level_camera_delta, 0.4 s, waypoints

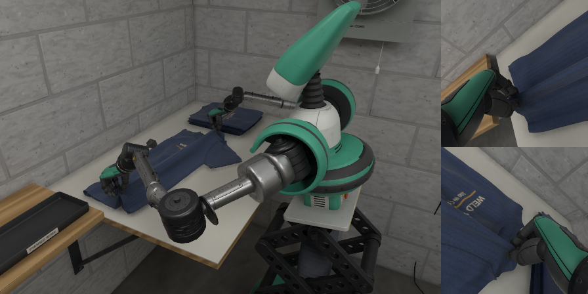R -18 706 1493, -2 100 0, -84 -1 55, 0, tips 14 31 126, 20 42 123, 5 42 123, -13 47 121, -27 49 110. L -335 691 978, -2 100 5, 88 4 -47, 0, tips 17 -40 124, 21 -55 126, 5 -53 125, -13 -47 122, -28 -49 109. Base. Camera 1563, 1 47 88, 100 -1 0

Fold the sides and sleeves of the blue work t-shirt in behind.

R508502493502502502500t508551473i498484490m500494496r500500500l500501500 L512519494500500499500t504462478i498524488m500511494r500500500l500500500 B500500501
